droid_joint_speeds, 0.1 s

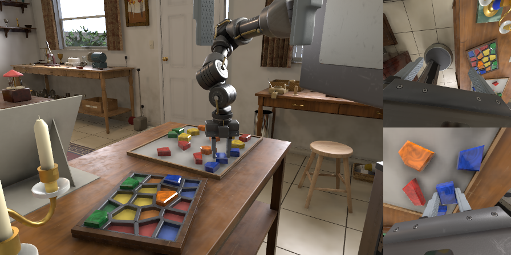R joints 72 76 -117 132 -56 -32 55, 247 -424 39, 0 0 -100, -99 14 0, 39. L joints 147 19 -124 125 -49 37 -137, 401 148 418, 0 0 -100, 49 -87 0, 110. Torso joints 785. Base. Camera 506 419 406, -17 -94 -29, -98 18 0

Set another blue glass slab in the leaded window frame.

[0.25, 0.10, 0.11, 0.28, -0.41, 0.14, 0.32, 0.74, 0.00, 0.00, 0.00, 0.00, 0.00, 0.00, 0.00, 0.00, 0.000, 0.000, 0.000, 0.00]
